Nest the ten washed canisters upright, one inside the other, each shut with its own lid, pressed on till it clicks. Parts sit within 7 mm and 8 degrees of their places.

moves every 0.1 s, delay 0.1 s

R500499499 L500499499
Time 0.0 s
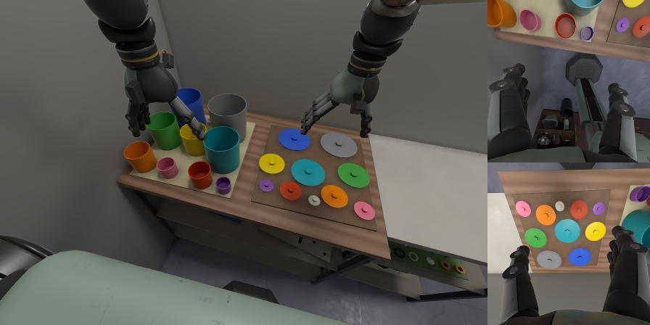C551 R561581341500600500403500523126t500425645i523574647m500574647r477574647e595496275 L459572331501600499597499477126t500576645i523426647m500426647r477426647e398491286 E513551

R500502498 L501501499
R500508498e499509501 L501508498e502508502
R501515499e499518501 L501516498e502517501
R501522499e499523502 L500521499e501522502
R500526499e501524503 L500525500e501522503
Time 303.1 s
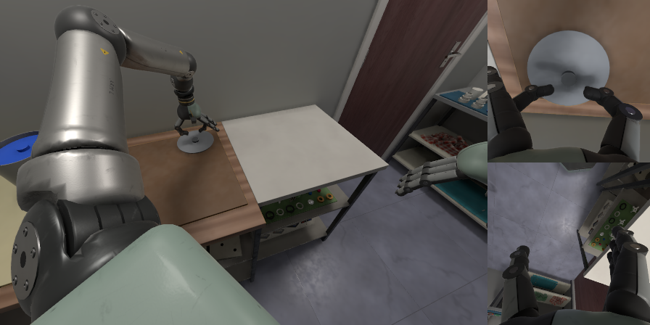C545 R605584300500600500424501565126t500425645i523574647m500574647r477574647e606498225 L446627418499600500406500467043t500531629i523398629m500471630r477397629e433522345 E540545

hold
hold
hold
hold
L500502499
L500506499
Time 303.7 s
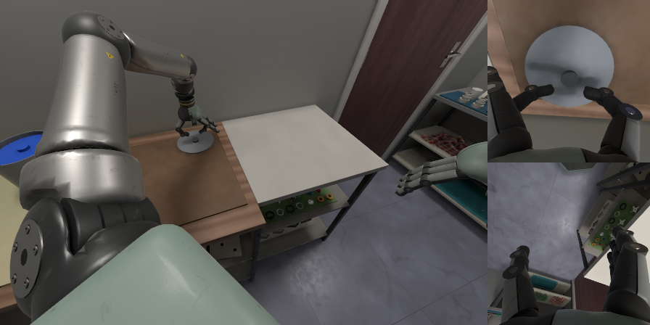C545 R605584300500600500424500565126t500425645i523574647m500574647r477574647e606498226 L446628419500600501406500467043t500531629i523398629m500471630r477397629e434524347 E540545

L500512499
L500515499t500497500m500502500
L500514499t500494500m500505500
L500512499t500494500
L500508498m500505500
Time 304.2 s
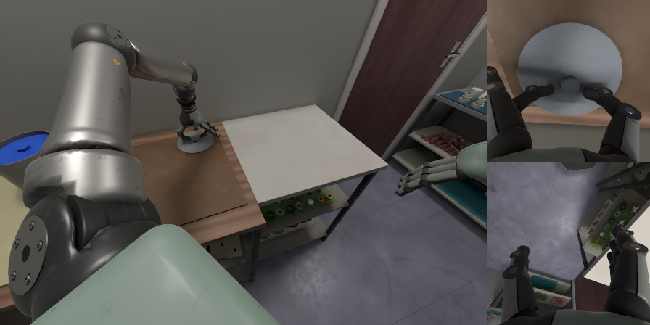C545 R605584300500600499424501565126t500425645i523574647m500574647r477574647e606498225 L446636419499600501406500467037t500528629i523398629m500474630r477397629e435529348 E540545

L500504498t500497500m500505500
Lt500502500
Lm500504501
Lm500504500
Lm500504501
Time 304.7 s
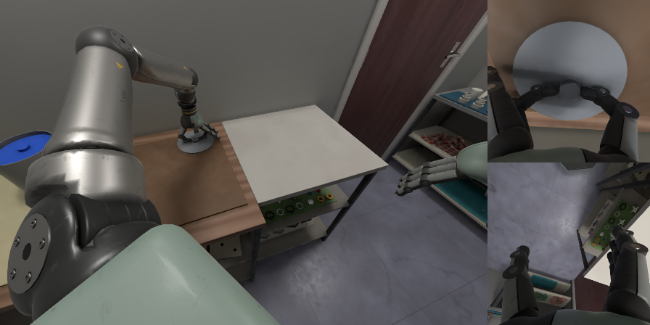C545 R605584300500600500424500565126t500425645i523574647m500574647r477574647e606498226 L446637419500600501406500467030t500527628i523398629m500479630r477397629e435529349 E540545

Lm500504501
Lt500497500m500503499r500501501
Lt500490497i500502502m500511495r500505504
Lt500485494i500505505m500519489r500506505
Lt500484493i500507506m500521487r500506505
Lt500485494i500507505m500522487r500506505
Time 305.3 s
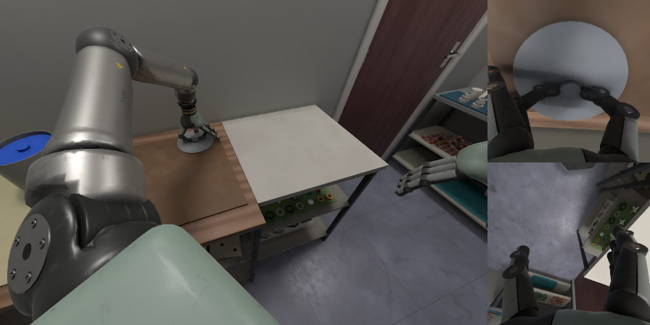C545 R605584300500600500424500565126t500425645i523574647m500574647r477574647e606498226 L446638419500600501406500467026t500525628i523401632m500481629r477402632e435529349 E540545

Li500506505m500523487r500506505
Li500507505r500507505
Li500507504r500507504
Li500505504r500507504
L500501498i500506503r500507504
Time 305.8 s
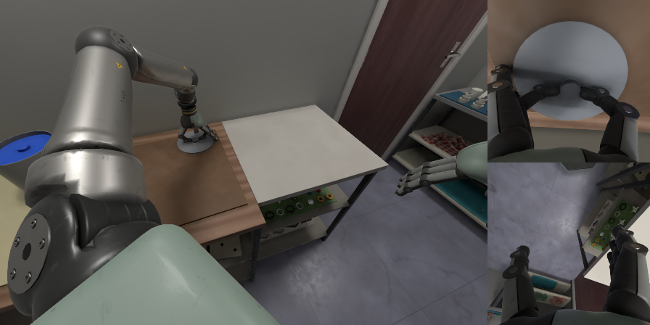C545 R605584300500600500424500565126t500425645i523574647m500574647r477574647e606498226 L446637419500600501406500467026t500525628i523410639m500481630r477411639e435529349 E540545

L500500498i500507504r500507504
L498496497i500505503r500507504
L495491495i500507504r500507504
L488485492
L482479489
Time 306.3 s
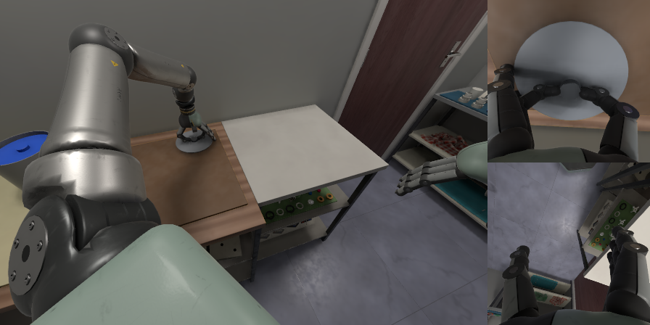C545 R605584300500600499424501565126t500425645i523574647m500574647r477574647e606498225 L445635418500600501406500467026t500525628i523414641m500482630r477415642e433528348 E540545

L473474484
L466471480
L461471478499500500500
L459472477
L458473477e477485477
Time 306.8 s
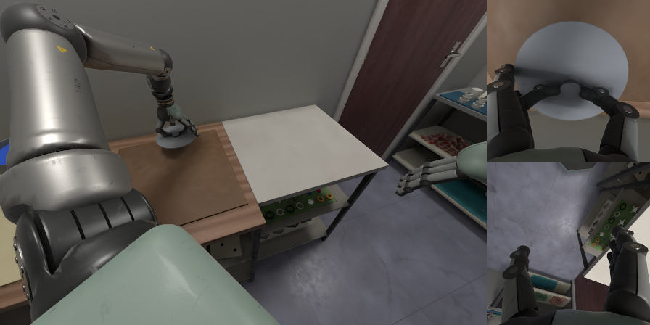C545 R605583300500600500424500565126t500425645i523574647m500574647r477574647e607498226 L427621409500600501406500467025t500525628i523414642m500482630r477415642e419521339 E540545

L457472476e480484476
L457472476e482485476
L457472476e485485477
L458472476e489485478
L458472477e493485479
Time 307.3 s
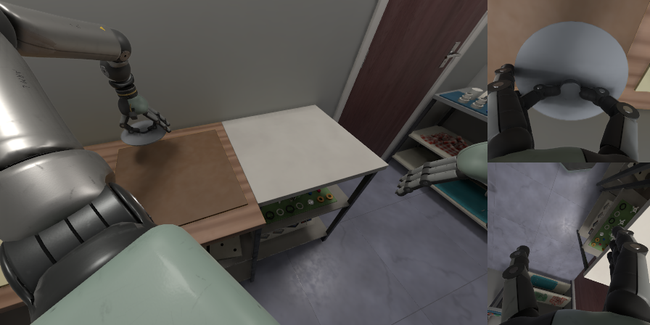C545 R606584300500600500424500565126t500425645i523574647m500574647r477574647e607498226 L404607397500600501405500467025t500525628i523414642m500482630r477415642e406512324 E540545

L458472477
L457472476
L458473476
L458474477
L457478477
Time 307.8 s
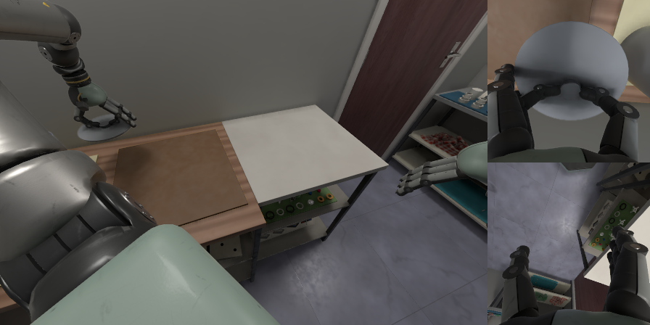C545 R606583300500600500424500565126t500425645i523574647m500574647r477574647e607498226 L380592385500600501405500467025t500525628i523414642m500482630r477415642e402504312 E540545

L455483476
L456490476
L457497476
L463503479
L471505483500500500500
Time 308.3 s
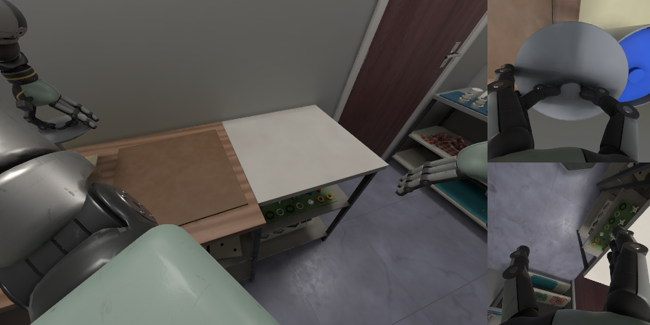C545 R606583300500600500424500565126t500425645i523574647m500574647r477574647e607498226 L356587373500600501405500467025t500525628i523414642m500482630r477415642e400503307 E540545

L480504488
L488502492
L495501496
hold
hold
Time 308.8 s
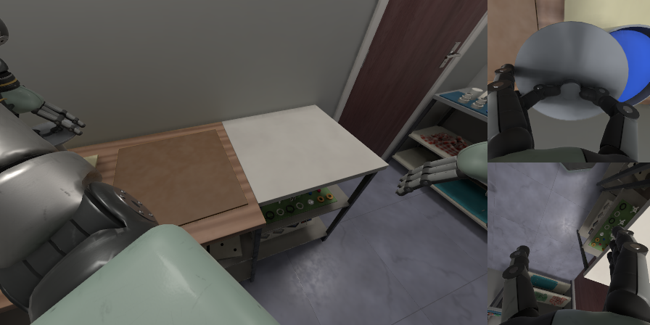C545 R606584300500600500424500565126t500425645i523574647m500574647r477574647e607498226 L348589369500600501405500468025t500525628i523414642m500482630r477415642e398505307 E540545

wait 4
L501499499
hold
hold
hold
L497498497
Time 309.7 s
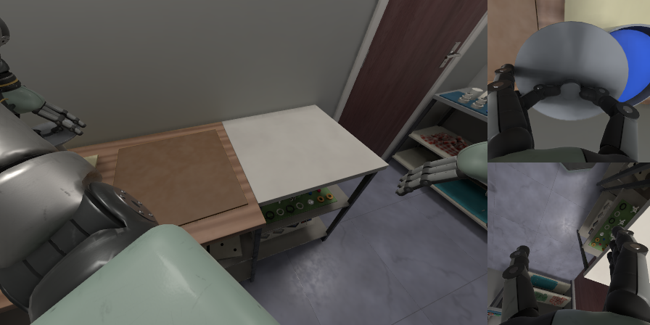C545 R606583300500600500424500565126t500425645i523574647m500574647r477574647e607498226 L348589369500600501405500467025t500525628i523414642m500482630r477415642e398505307 E540545

L493498495
L486499492
L480500490
L477500488m500523485
L476499488
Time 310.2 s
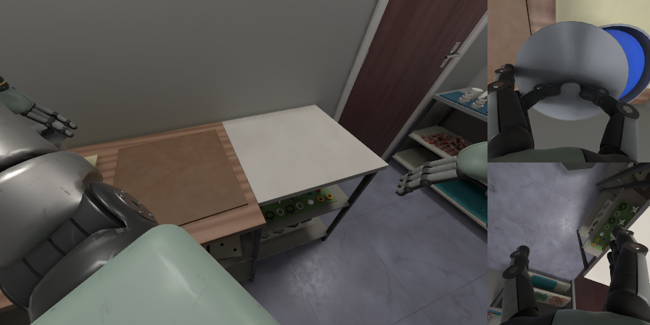C545 R606583300500600500424500565126t500425645i523574647m500574647r477574647e607498226 L341589366500600501405500467025t500525628i523414642m500482630r477415642e397507308 E540545

L476500488
L478501488
L483503491
L489506493
L494507496
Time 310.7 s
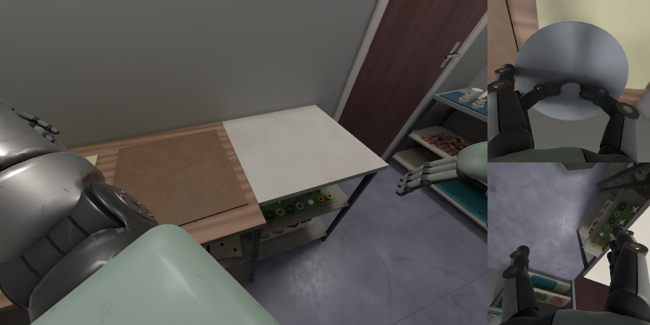C545 R606583300500600500424500565126t500425645i523574647m500574647r477574647e607498226 L330591361500600501405500468025t500525628i523414642m500482630r477415642e395513310 E540545

L499507498
L500505498
L500502498
hold
L501502499
hold
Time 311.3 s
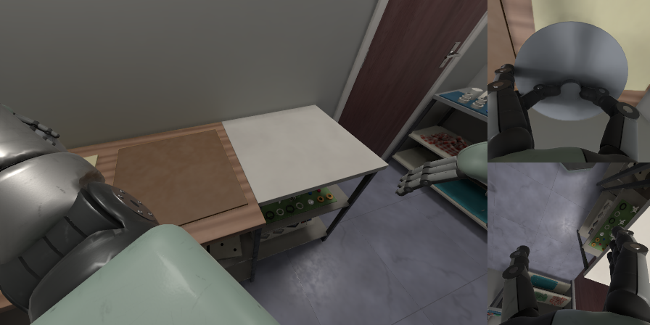C545 R606584301500600500424500565126t500425645i523574647m500574647r477574647e607498226 L329594361500600501405500467026t500525628i523414641m500482630r477415642e393515310 E540545

hold
L500504499
L500506498
L501510498
L501515499
L501519499m500522487
L500522499
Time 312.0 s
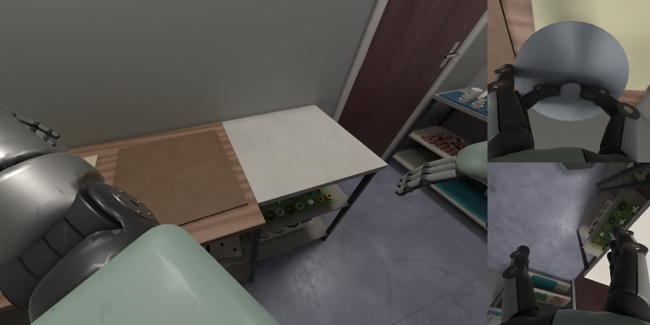C545 R605584301500600500424500565126t500425645i523574647m500574647r477574647e606498227 L328594361500600502405500467026t500525627i523414641m500482629r477415642e392516310 E540545

L500524499
L500525499
L501525499
hold
hold
L500522499
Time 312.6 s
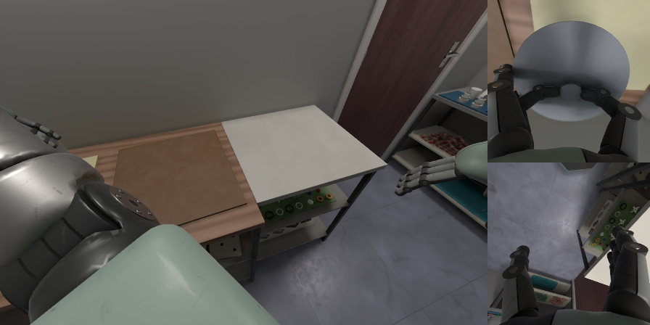C545 R605584301500600500424500565126t500425645i523574647m500574647r477574647e605498227 L327595362499600503406500467027t500526626i523413641m500481627r477414641e391516310 E540545

L500519499
L500513499
L500508499
L500502499
L500497499
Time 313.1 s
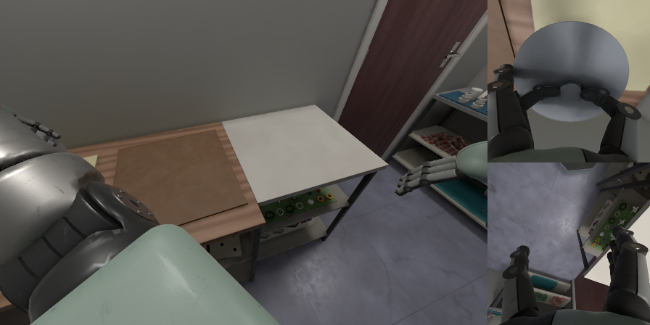C545 R605584301500600500424500565126t500425645i523574647m500574647r477574647e606498227 L328594361500600501405500467026t500525627i523413641m500481628r477414641e392516310 E540545

L500494499
L500493498
L500493498
hold
hold
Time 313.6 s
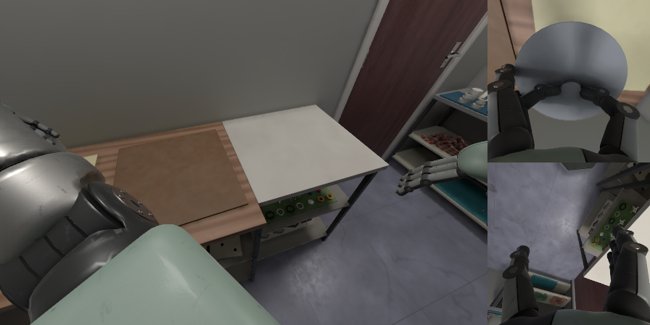C545 R606583300500600499424501565126t500425645i523574647m500574647r477574647e607498226 L329593361500600501405500467025t500525629i523415642m500482631r477415642e394515310 E540545

Lt500484492m500522485
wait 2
L501498498t500492496i500502501m500512493r500502501
L501501498t500501500i500500501m500501500r500500501
Li500501500m500499500r500501500
Li500501500r500501500
Lt500500499i500499499m500499500r500499499
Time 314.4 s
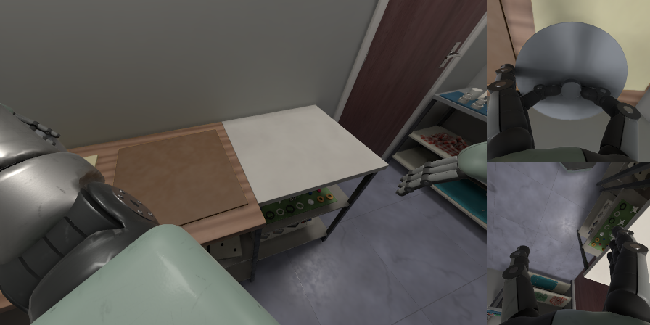C545 R606583300500600500424500565126t500425645i523574647m500574647r477574647e607498226 L329593361500600501405500467028t500527629i523414642m500481631r477413642e393515310 E540545

Lt500501499i500499500r500500499
Lt500504500i500499500m500495500
Lt500507500i500492495m500490500r500491493
L500497498t500511503i500491493m500488500r500483487
L500492498t500510508i500488491m500487505r500485489
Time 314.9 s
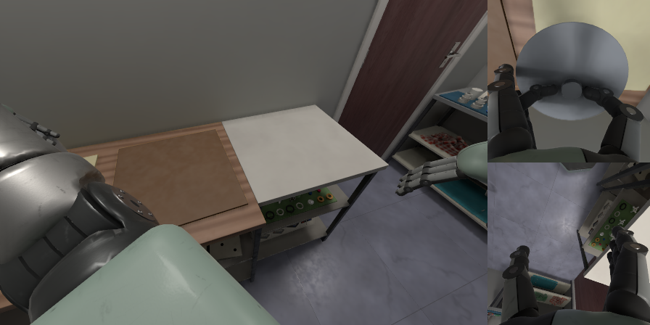C545 R606584301500600500424500565126t500425645i523574647m500574647r477574647e607498226 L329594361500600501405500467040t500532629i523410639m500475631r477413641e393515310 E540545

L501484496t500510512i500491493m500487509r500491493
L502477493t500508513i500493494m500490512r500492493
L504473488t500508509i500496496m500490510r500495496
L504471483t500504505m500494507
L505472479t500501501m500497503
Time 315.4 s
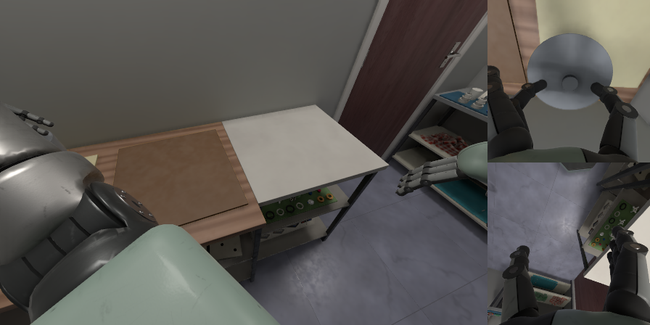C545 R606584300500600499424501565126t500425645i523574647m500574647r477574647e607498226 L330583357499600501405500468073t500547644i523399630m500456645r477398630e396509308 E540545

L506473477
L505476479t500498499r500499499
L504480483t500499500
L503486487
L502491492r500498498
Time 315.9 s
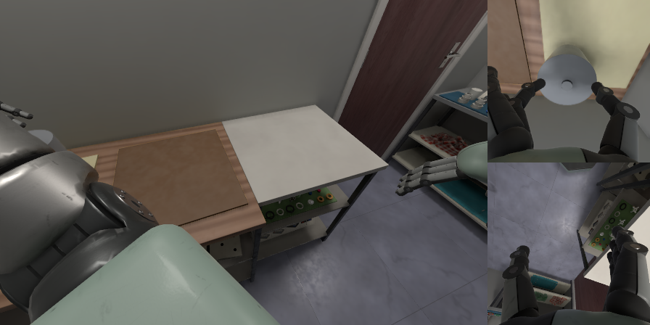C545 R606583301500600500424500565126t500425645i523574647m500574647r477574647e607498226 L332570348499600501405500468075t500547645i523398629m500454646r477399631e399499300 E540545

L501496495
hold
Lt500501500
hold
hold
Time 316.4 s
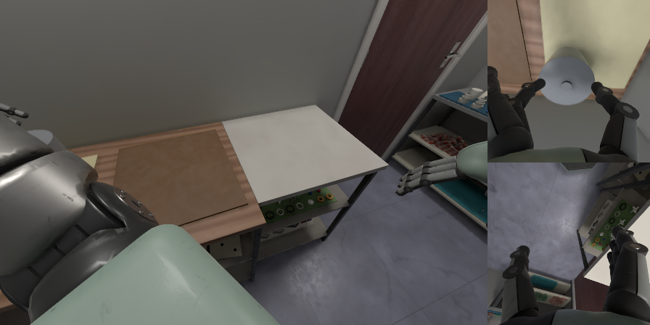C545 R606584301500600499424501565126t500425645i523574647m500574647r477574647e607498226 L333569346500600501405500468075t500547645i523398629m500454646r477399631e400498299 E540545

hold
hold
hold
hold
hold
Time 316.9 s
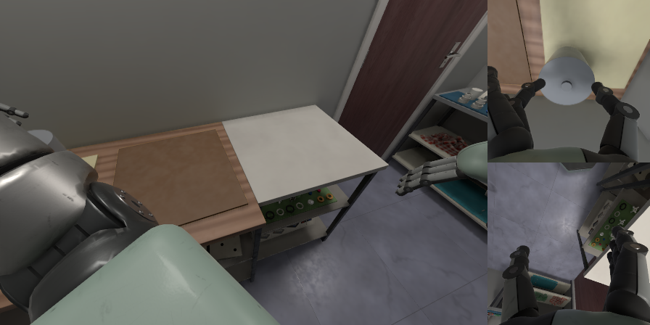C545 R606584301500600500424500565126t500425645i523574647m500574647r477574647e607498226 L333569346500600501405500468075t500547645i523398629m500454646r477399631e400498299 E540545

done
